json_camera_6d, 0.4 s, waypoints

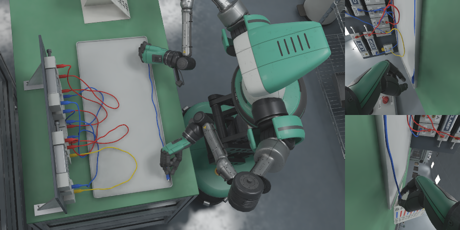R -111 -270 1762, -33 -57 75, -94 21 -26, 0, tips 11 37 124, 16 58 125, 7 44 66, -10 42 59, -21 41 53. L -10 205 1591, -8 98 18, 99 5 16, 0, tips 15 -37 124, 16 -57 125, 6 -43 74, -10 -40 66, -21 -39 59. Base. Camera 1592, 13 -36 -93
{"right": {"position": [-0.111, -0.270, 1.762], "rotation": [0.009, 0.791, 0.611, -0.944, 0.209, -0.257], "gripper": 0.000, "thumb": [0.011, 0.037, 0.124], "index": [0.016, 0.058, 0.125], "middle": [0.007, 0.044, 0.066], "ring": [-0.010, 0.042, 0.059], "little": [-0.021, 0.041, 0.053]}, "left": {"position": [-0.010, 0.205, 1.591], "rotation": [-0.149, -0.195, 0.969, 0.985, 0.052, 0.162], "gripper": 0.000, "thumb": [0.015, -0.037, 0.124], "index": [0.016, -0.057, 0.125], "middle": [0.006, -0.043, 0.074], "ring": [-0.010, -0.040, 0.066], "little": [-0.021, -0.039, 0.059]}, "base": [0.000, 0.000, 0.000]}

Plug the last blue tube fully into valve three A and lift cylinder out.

{"right": {"position": [-0.111, -0.270, 1.762], "rotation": [0.009, 0.791, 0.611, -0.944, 0.209, -0.257], "gripper": 0.000, "thumb": [0.014, 0.042, 0.123], "index": [0.016, 0.052, 0.124], "middle": [0.007, 0.044, 0.066], "ring": [-0.010, 0.042, 0.059], "little": [-0.021, 0.041, 0.053]}, "left": {"position": [-0.010, 0.204, 1.588], "rotation": [-0.150, -0.194, 0.969, 0.985, 0.052, 0.162], "gripper": 0.007, "thumb": [0.015, -0.031, 0.124], "index": [0.015, -0.063, 0.125], "middle": [0.006, -0.043, 0.075], "ring": [-0.010, -0.040, 0.066], "little": [-0.021, -0.039, 0.060]}, "base": [0.000, 0.000, 0.000]}
